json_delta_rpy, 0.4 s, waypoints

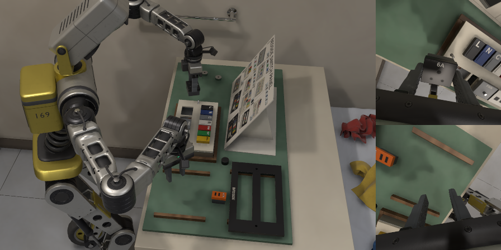R 319 -300 131, 0 0 -100, -94 -34 0, 40. L 490 149 136, 0 0 -100, -5 -100 0, 55. Base. Camera 99 -1337 1311, 18 72 -67, 97 -24 1

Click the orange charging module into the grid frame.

{"right": {"position": {"x": 0.0, "y": -0.1, "z": 0.1}}, "left": {"position": {"x": -37.3, "y": -62.4, "z": -14.0}, "rotation": {"roll": -0.3, "pitch": -0.1, "yaw": -17.1}, "grip": 0.41}}
